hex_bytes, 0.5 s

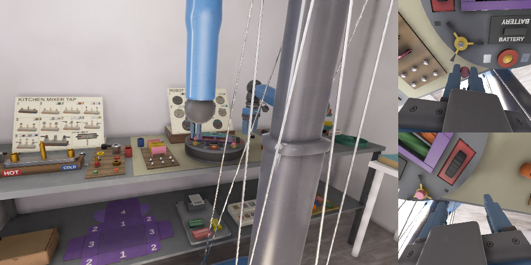R 274 278 1039, -1 100 0, 75 0 66, 67. L -5 294 963, 0 100 0, 95 0 -31, 18. Base. Camera 422, 1 28 96, 100 -4 0

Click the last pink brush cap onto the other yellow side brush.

729DC87EB8067F87FE4869A67668AC800800800E9E800800800
